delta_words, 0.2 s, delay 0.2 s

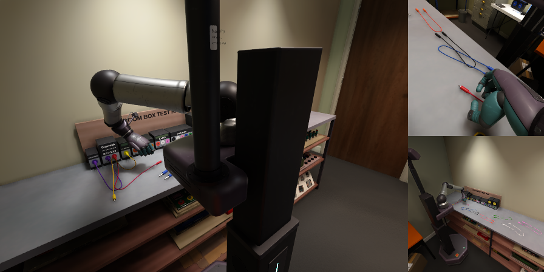R -307 444 866, 9 94 33, 88 8 -46, 10, tips 17 29 106, 18 65 108, 6 43 74, -10 40 66, -22 39 59. Base. Camera 515, -1 38 92, 100 3 0

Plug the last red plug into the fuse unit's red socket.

R right 26 down 42 near 9 tipnear 2 cw 12 tipright 4 open 1t500499500i500500500m500500500r500500500l500500500 B500500500
